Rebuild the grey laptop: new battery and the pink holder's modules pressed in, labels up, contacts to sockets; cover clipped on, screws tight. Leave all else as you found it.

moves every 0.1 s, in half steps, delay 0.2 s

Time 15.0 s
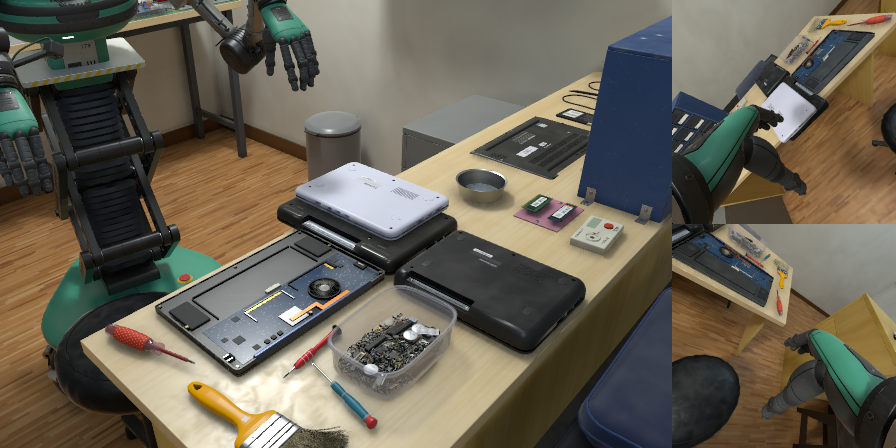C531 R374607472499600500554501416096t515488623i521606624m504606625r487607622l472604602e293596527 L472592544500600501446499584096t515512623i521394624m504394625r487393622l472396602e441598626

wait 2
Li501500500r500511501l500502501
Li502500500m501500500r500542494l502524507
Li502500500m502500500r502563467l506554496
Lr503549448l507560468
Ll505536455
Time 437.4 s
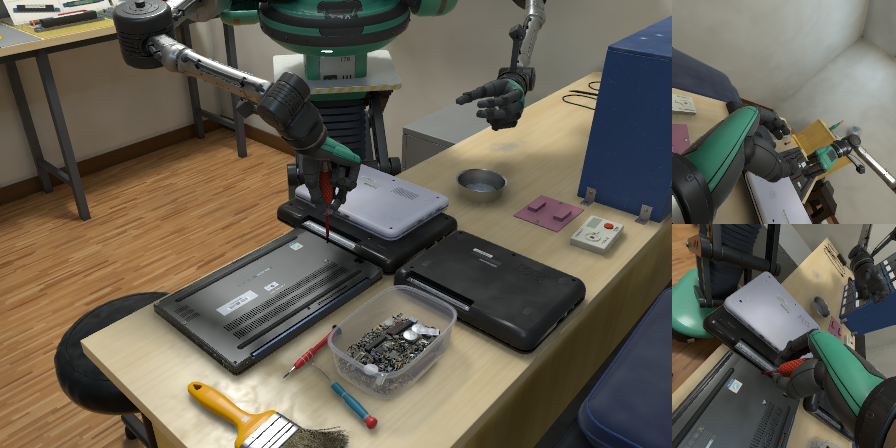C531 R494623468498599489571510569009t516533624i524558625m506556625r490543556l478542551e418559506 L558594509410500456456500590042t515482624i523425626m506425625r490460566l479461560e615562624

R500504500501588498500
R500504500500582500500
R499504502500578500500
R499504502500568500500
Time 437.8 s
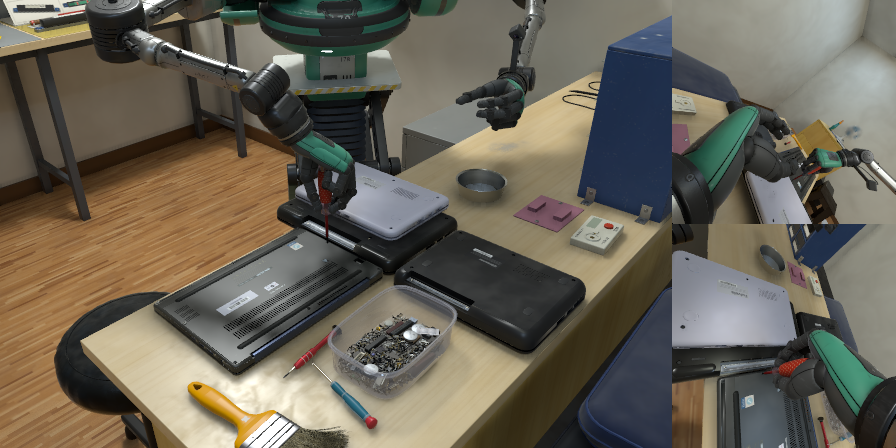C531 R493623468491599492599509508009t515533624i524558625m506556624r490543556l478542551e406558512 L558594509410500456456500590042t515482624i523425626m506425625r490460566l479461560e615562624

R499504502500554500500
R500504500500532500500
hold
R499504502
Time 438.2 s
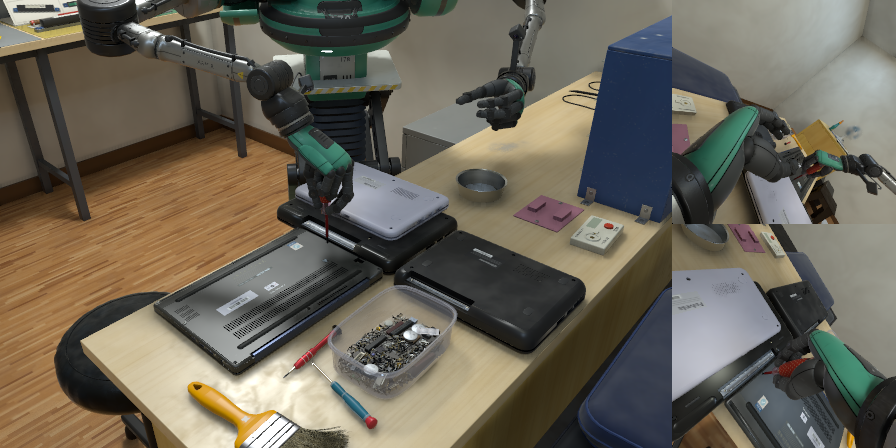C531 R493623468489599497591509460009t515533624i524558625m506556624r490543556l478542551e402556514 L558594509410500456456500590042t515482624i523425626m506425625r490460566l479461560e615562624

hold
R499504502500504500500
R498504499500516500500
R498506499500528500500
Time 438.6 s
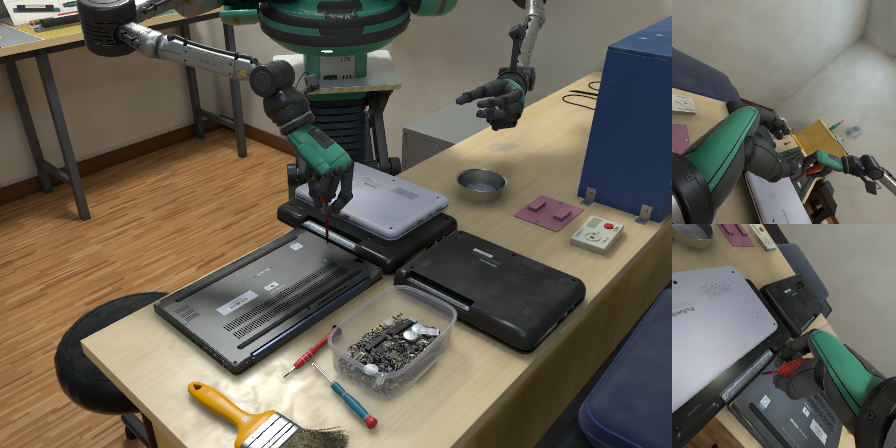C531 R493623468488599497589509456009t515533624i524558625m506556624r490543556l478542551e402556514 L558594509410500456456500590042t515482624i523425626m506425625r490460566l479461560e615562624

R498506499500542500500
R498504499502554501500
R498504499502564501500
R500504500500572500500
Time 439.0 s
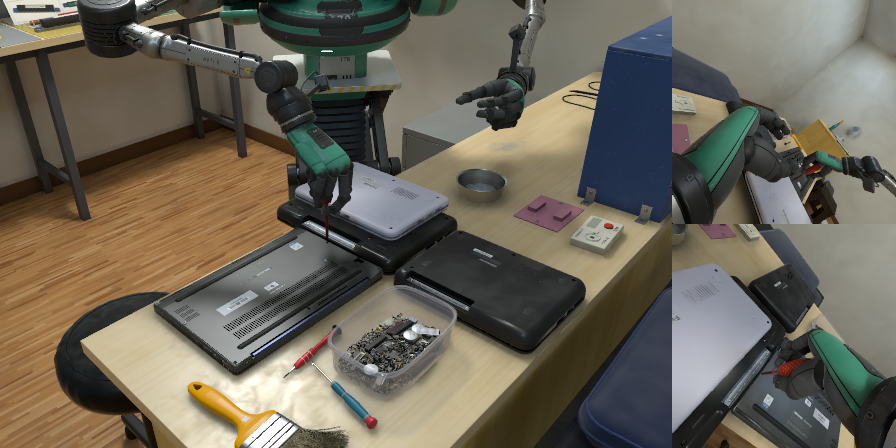C531 R493623468489599499579509440009t515533624i524558625m506556624r490543556l478542551e402557514 L558594509410500456456500590042t515482624i523425626m506425625r490460566l479461560e615562624

R498506499499580502500
R498506499499584502500
R498504499500590500500
R498504499502596501500
